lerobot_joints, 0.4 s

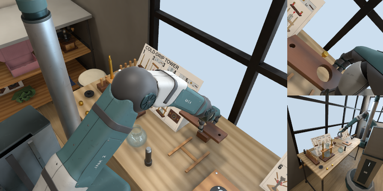R joints -80 42 95 6 0, 160 630 203, 0 0 -100, 18 98 0, 52, tips 15 13 124, 22 79 125, 4 80 125. Torso joints 677. Base. Camera 361 -24 993, -46 55 -70, 77 64 0
{"j1.pos": -79.6, "j2.pos": 42.3, "j3.pos": 95.0, "j4.pos": 5.8, "j5.pos": 0.2, "grip.pos": 54, "thumb_x.pos": 15.2, "thumb_y.pos": 12.8, "thumb_z.pos": 124.4, "index_x.pos": 21.8, "index_y.pos": 79.3, "index_z.pos": 125.4, "middle_x.pos": 4.5, "middle_y.pos": 79.8, "middle_z.pos": 125.3, "t1.pos": 677.4, "forward.pos": 0.0, "left.pos": 0.0, "turn_left.pos": 0.0}

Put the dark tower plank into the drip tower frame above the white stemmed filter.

{"j1.pos": -79.7, "j2.pos": 32.2, "j3.pos": 92.6, "j4.pos": 18.5, "j5.pos": 0.3, "grip.pos": 39, "thumb_x.pos": 18.0, "thumb_y.pos": 46.6, "thumb_z.pos": 116.3, "index_x.pos": 20.9, "index_y.pos": 57.6, "index_z.pos": 121.3, "middle_x.pos": 4.7, "middle_y.pos": 66.1, "middle_z.pos": 122.3, "t1.pos": 677.4, "forward.pos": 0.1, "left.pos": 0.0, "turn_left.pos": 0.0}
